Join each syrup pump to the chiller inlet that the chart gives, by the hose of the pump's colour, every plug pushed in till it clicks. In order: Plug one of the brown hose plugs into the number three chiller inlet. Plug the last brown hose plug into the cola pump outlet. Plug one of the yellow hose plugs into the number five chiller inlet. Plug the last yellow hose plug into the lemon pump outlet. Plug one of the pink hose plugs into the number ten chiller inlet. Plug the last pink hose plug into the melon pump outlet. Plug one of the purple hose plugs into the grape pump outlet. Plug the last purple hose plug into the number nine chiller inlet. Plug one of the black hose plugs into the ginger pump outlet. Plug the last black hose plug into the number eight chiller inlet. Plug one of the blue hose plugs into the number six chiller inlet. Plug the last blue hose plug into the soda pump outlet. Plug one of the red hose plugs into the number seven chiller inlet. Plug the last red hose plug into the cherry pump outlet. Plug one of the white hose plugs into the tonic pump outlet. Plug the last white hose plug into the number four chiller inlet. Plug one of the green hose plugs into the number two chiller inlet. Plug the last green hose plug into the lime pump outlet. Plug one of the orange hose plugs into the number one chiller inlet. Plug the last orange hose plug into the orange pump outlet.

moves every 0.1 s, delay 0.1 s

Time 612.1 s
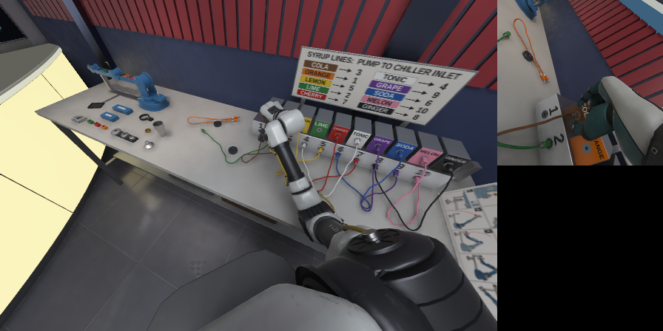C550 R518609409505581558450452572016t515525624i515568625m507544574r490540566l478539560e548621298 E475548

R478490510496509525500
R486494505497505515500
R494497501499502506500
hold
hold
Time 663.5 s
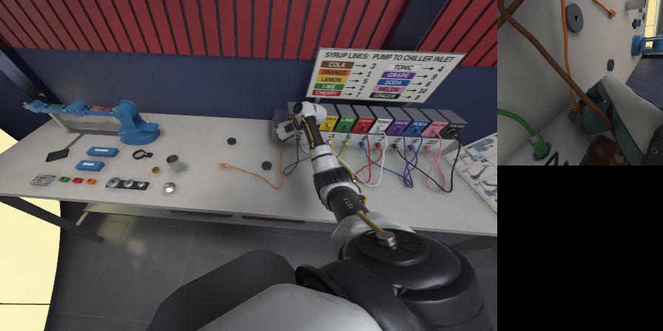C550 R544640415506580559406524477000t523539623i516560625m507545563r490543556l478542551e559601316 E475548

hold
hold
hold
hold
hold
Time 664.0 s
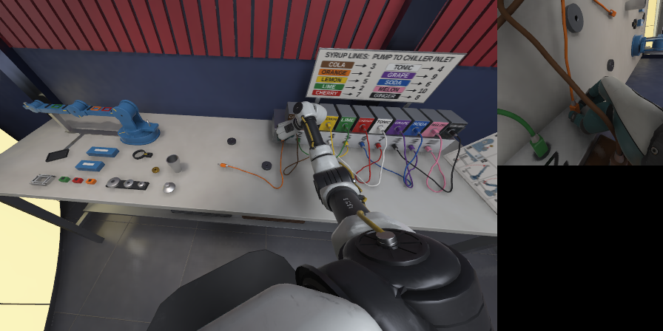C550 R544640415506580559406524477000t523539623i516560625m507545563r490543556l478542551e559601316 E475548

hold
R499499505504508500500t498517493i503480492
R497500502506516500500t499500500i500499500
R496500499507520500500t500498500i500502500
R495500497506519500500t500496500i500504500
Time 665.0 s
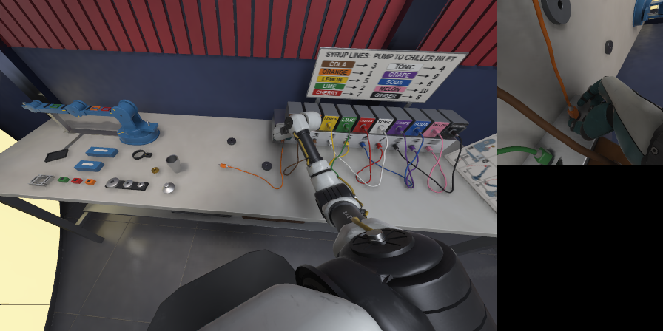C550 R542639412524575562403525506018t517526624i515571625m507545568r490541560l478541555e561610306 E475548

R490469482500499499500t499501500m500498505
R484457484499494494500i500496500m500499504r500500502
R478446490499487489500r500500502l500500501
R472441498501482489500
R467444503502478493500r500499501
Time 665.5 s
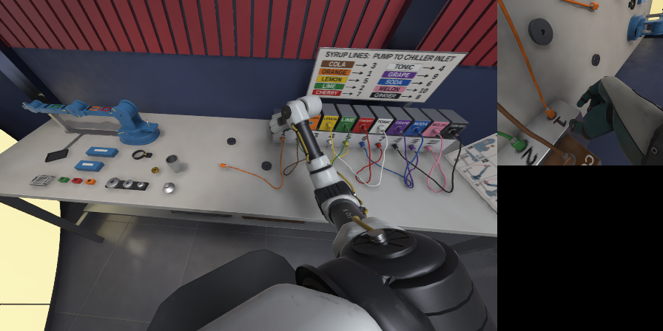C550 R535620406523573564406534495015t515526624i515568626m506544574r490541565l478539559e561609308 E475548

R457457499501474498500r500499501
R447472490499470501500
R442486481498469504500
R441492477497469505500
R442498474496470507500
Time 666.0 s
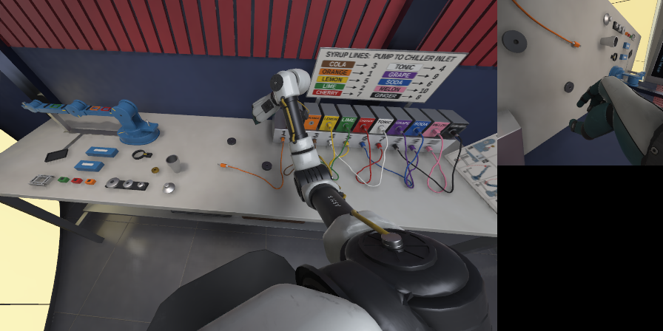C550 R510605403491572569419535453014t515526624i515567626m506544574r490540566l478539559e545602318 E475548

R442504471495471507500
R447515469493475507500
R452525468490478507500
R461537469488483506500
R468545471487487505500
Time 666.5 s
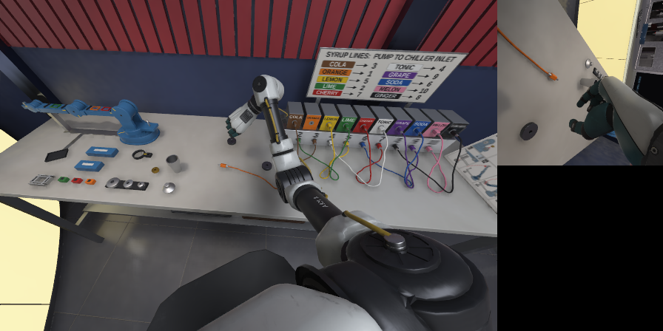C550 R485611389458575550443521421014t515526624i515567626m506544574r490540566l478539559e532603318 E475548

R473552472487489502500
R478552474488491500500
R486543480491494499500
R493530487494496498500
R498514494
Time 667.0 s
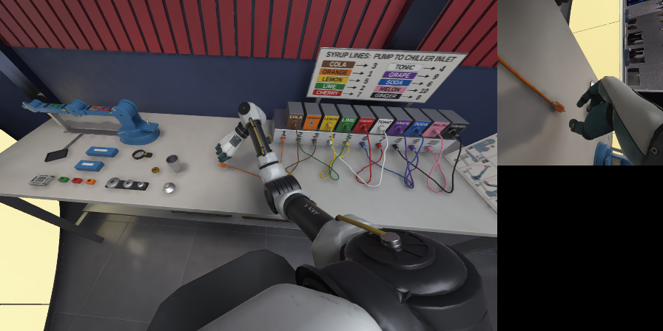C550 R471637375448582524458500409014t515526624i515567626m506544574r490540566l478539559e524608312 E475548

hold
hold
hold
hold
R499504498
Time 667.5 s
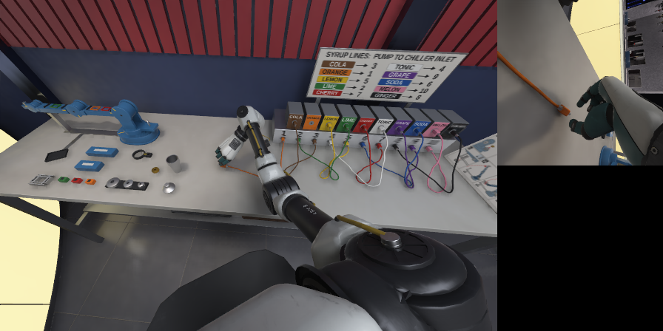C550 R471640374449583523459500409014t515526624i515567626m506544574r490540566l478539559e522608312 E475548

R499510497
R499515497500501499500
R500514498
R500511498
R500506499
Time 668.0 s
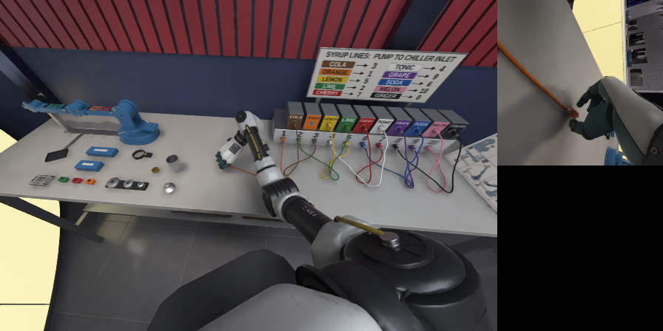C550 R471645374449583523458500409014t515526624i515567626m506544574r490540566l478539559e522610311 E475548

R500502499
hold
hold
hold
hold
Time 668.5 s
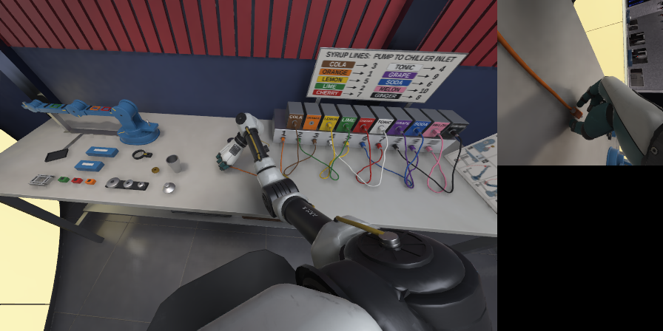C550 R471647374449583523458500409014t515526624i515567626m506544574r490540566l478539559e522610311 E475548

hold
hold
hold
hold
Rt499505500i500494500
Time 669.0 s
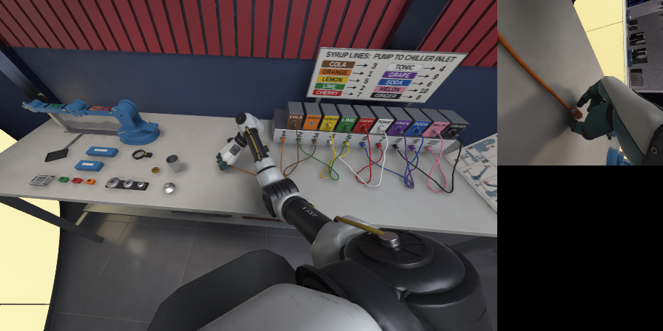C550 R471647374450583523458500409014t515526624i515567626m506544574r490540566l478539559e522610311 E475548

hold
Rt500505500i501494500
Rt501505500i501494500
Rt501500500i500497500
Rt501512496i502487495m500500499r500500499l501500499
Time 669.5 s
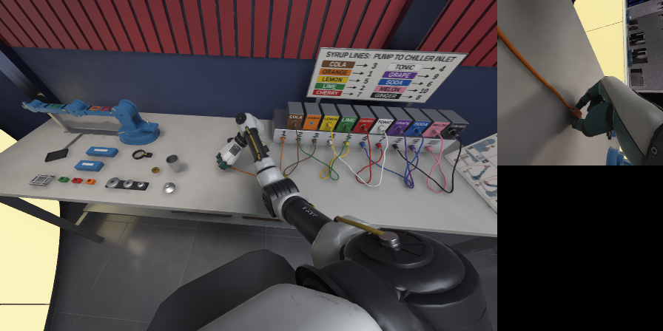C550 R471647374450583523458500409006t515532625i516561626m506544574r490540566l478539559e522610311 E475548

Rt502525490i504475489m500500497r500500497l501500497
Rt504534484i506468483
Rt504532485m500500497r500500497l501500497
Rt506531486i504467482m500500497r500500497
Rt508530486m500500497r500500497l501501498
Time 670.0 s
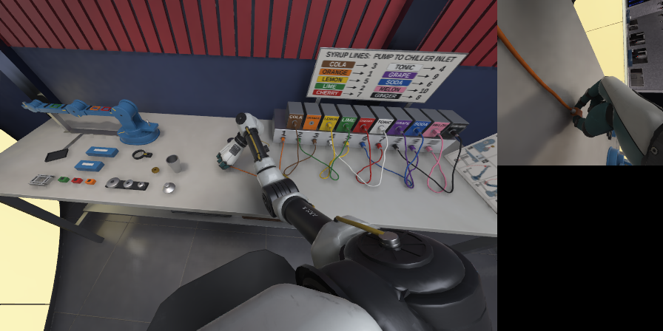C550 R471647374450583523458500409001t512536623i517559625m506544570r490540562l479539556e522610311 E475548

Rm500500497r500500497l500500498
hold
R499496499i506468483m500500497r500501497l500500498
R499486499
R500473501501502501500t508531486m500500497l500501499
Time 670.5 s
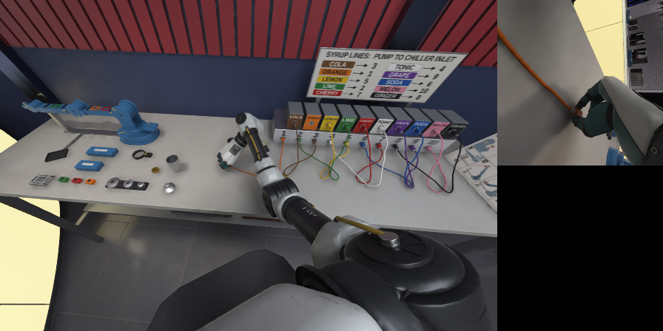C550 R471647374450583523458500409001t513535623i516559625m506544566r491540558l479539553e522610311 E475548

R504459506502506501500
R509451512503509500500t508531485m500501498r499501499l500501499
R514448517504511499500
R519450520505513498500
R523453521506513498500r500502499l500501500
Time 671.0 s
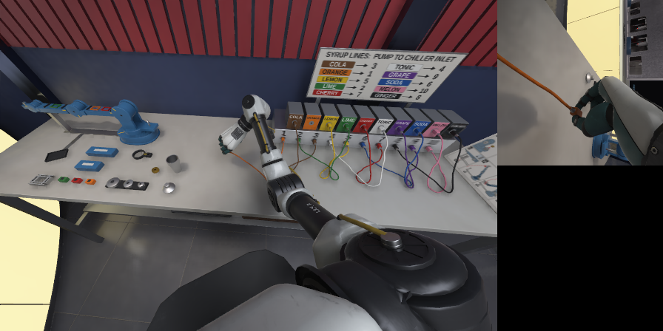C550 R476626380454582533447504415002t514535623i516559625m506545563r490541557l478541551e526607313 E475548

R528455521506513497500
R534462519504515495500
R541470517502517494500
R546479515501518493500
R550486513500518492500
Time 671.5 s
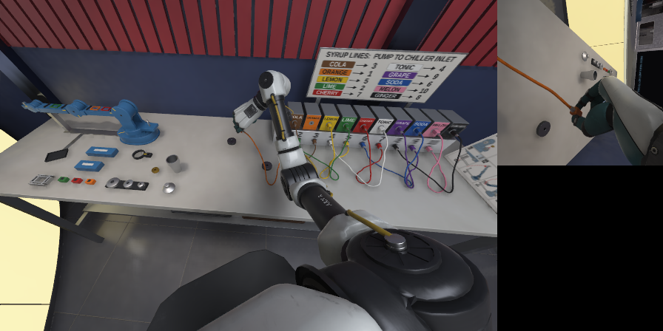C550 R493607391471582549427515433002t515536623i516559625m506545563r490543556l478542551e536602319 E475548

R553493510499518491500
R554496508499518490500
R553497506499518490500
R553498504499518490500
R554498502499518490500t506530486i506467482
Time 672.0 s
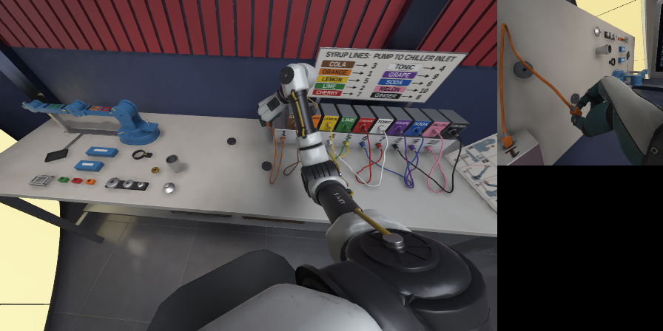C550 R521605396501585552413526458002t515536623i516559625m506545563r490543556l478542551e550599319 E475548

R554499501500517490500
R555500501500518489500
R554501502501518489500
R552504504503518490500
R553509506504519491500
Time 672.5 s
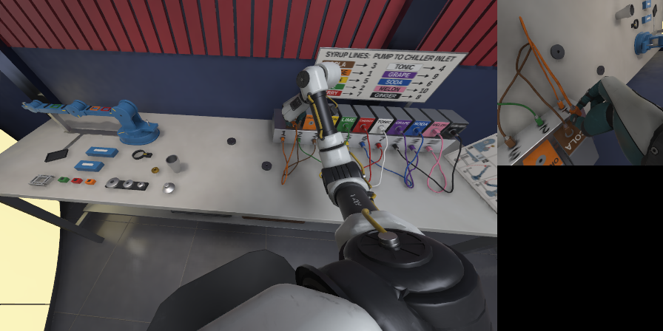C550 R547606397528583548410540483002t518535623i516559625m506545563r490543556l478542551e564597316 E475548

R549518508505518492500
R542524511507515494500
R528524511508511496500
R516518510507506499500t502530486
R505510506505503500500
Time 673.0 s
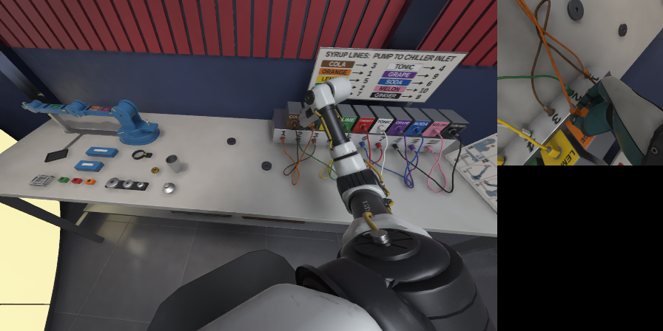C550 R571616403551574544415551513002t519535623i516559625m506545563r490543556l478542551e574598310 E475548

hold
hold
hold
Rt501530486
hold
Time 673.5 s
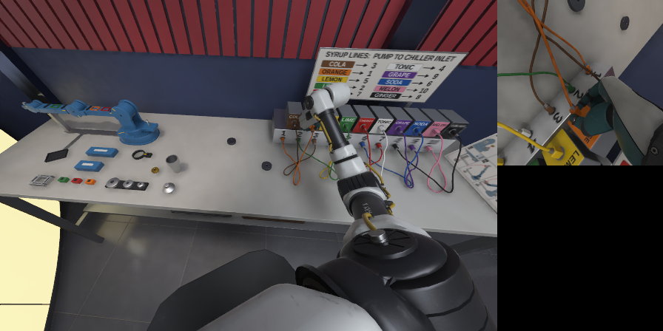C550 R572618404551573546415550516002t518535623i516559625m506545563r490543556l478542551e575599309 E475548

hold
hold
hold
R497498498500499500500 B500500499
R493498498 B502499496
R486498498500498500500t501530486i507466481 B505497490
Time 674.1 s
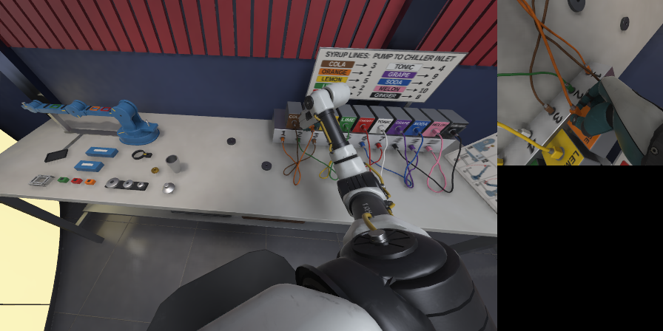C550 R571618404551573546415550516002t518535623i516559625m506545563r490543556l478542551e574599309 E475548

R481498498500497500500 B508496485
R478499498500496500500 B509495482
R476499497500496500500 B510495481
R476498496500496500500 B510494482
R480497495500497500500t500529486 B508495484
